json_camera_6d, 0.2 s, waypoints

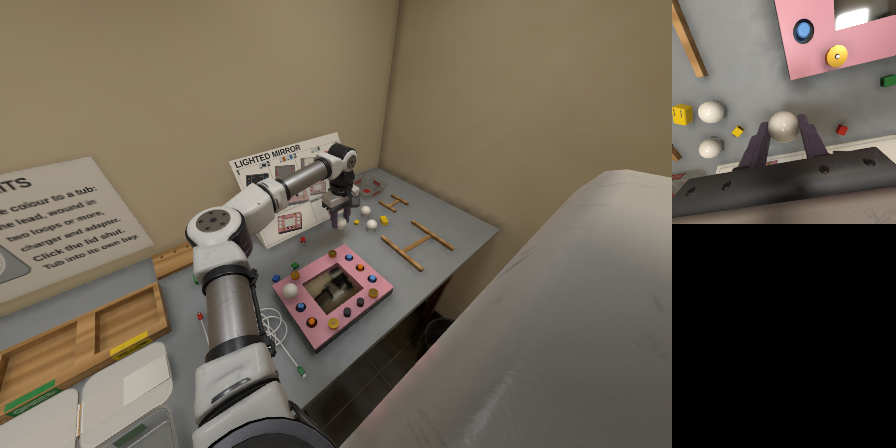R 15 -8 762, 0 75 66, -78 41 -47, 39. Base. Head -38 40. Camera 574, 0 -76 -65
{"arm": {"position": [0.015, -0.008, 0.762], "rotation": [0.620, 0.518, -0.590, -0.785, 0.405, -0.469], "gripper": 0.039}, "base": [0.000, 0.000, 0.000], "head": [-0.665, 0.706]}

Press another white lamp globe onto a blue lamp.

{"arm": {"position": [0.028, 0.026, 0.719], "rotation": [0.619, 0.515, -0.593, -0.785, 0.403, -0.470], "gripper": 0.031}, "base": [0.000, 0.000, 0.000], "head": [-0.665, 0.706]}
